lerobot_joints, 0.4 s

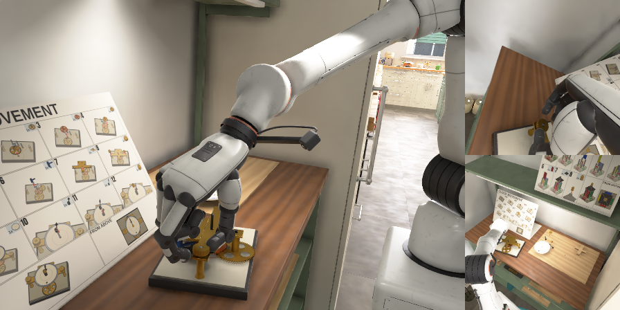R joints -41 6 112 30 33 -65, 452 462 60, 4 5 -100, 36 93 6, 19, tips 24 37 155, 25 93 157, 9 62 105, -14 57 94, -31 55 84. Torso joints 392. Camera 187 929 390, 40 -87 -29, -90 -43 7
{"j1.pos": -41.4, "j2.pos": 6.1, "j3.pos": 112.4, "j4.pos": 29.6, "j5.pos": 32.9, "j6.pos": -64.8, "grip.pos": 14, "thumb_x.pos": 24.0, "thumb_y.pos": 37.2, "thumb_z.pos": 155.3, "index_x.pos": 24.6, "index_y.pos": 93.0, "index_z.pos": 156.8, "middle_x.pos": 8.8, "middle_y.pos": 61.7, "middle_z.pos": 105.0, "ring_x.pos": -13.7, "ring_y.pos": 57.2, "ring_z.pos": 93.6, "little_x.pos": -30.6, "little_y.pos": 55.5, "little_z.pos": 84.5, "t1.pos": 392.5}

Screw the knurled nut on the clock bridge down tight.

{"j1.pos": -36.3, "j2.pos": 13.5, "j3.pos": 102.7, "j4.pos": 32.5, "j5.pos": 55.4, "j6.pos": -99.5, "grip.pos": 0, "thumb_x.pos": 20.0, "thumb_y.pos": 47.2, "thumb_z.pos": 152.2, "index_x.pos": 24.6, "index_y.pos": 92.7, "index_z.pos": 156.7, "middle_x.pos": 8.8, "middle_y.pos": 61.7, "middle_z.pos": 105.2, "ring_x.pos": -13.7, "ring_y.pos": 57.2, "ring_z.pos": 93.8, "little_x.pos": -30.4, "little_y.pos": 55.5, "little_z.pos": 84.5, "t1.pos": 392.5}
